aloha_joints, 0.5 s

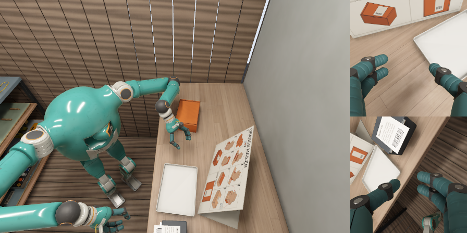R joints 115 84 -88 110 -76 47 -24, 556 -177 168, 37 44 -82, -18 -83 -53, 26, tips 0 -22 146, 12 21 147, -12 21 147. L joints 43 78 -9 139 -124 86 -29, 478 289 131, 64 -1 -77, 0 -100 1, 64, tips 0 41 146, 12 -40 147, -12 -40 147. Torso joints 420. Base. Camera 848 -179 1030, -44 49 -75, 75 67 -1
[0.754, 1.365, -0.165, 2.425, -2.170, 1.505, -0.511, 0.51, 0.000, 0.041, 0.146, 0.012, -0.040, 0.147, -0.012, -0.040, 0.147, 1.999, 1.466, -1.537, 1.926, -1.322, 0.825, -0.416, 0.20, 0.000, -0.022, 0.146, 0.012, 0.021, 0.147, -0.012, 0.021, 0.147, 0.420, 0.000, 0.000, 0.000]

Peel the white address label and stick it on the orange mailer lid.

[0.755, 1.365, -0.167, 2.425, -2.171, 1.506, -0.511, 0.51, 0.000, 0.042, 0.146, 0.012, -0.041, 0.147, -0.012, -0.039, 0.147, 1.585, 1.379, -1.408, 1.784, -1.080, 0.226, -0.606, 0.20, 0.000, -0.022, 0.146, 0.012, 0.021, 0.147, -0.012, 0.021, 0.147, 0.420, 0.000, 0.000, 0.000]
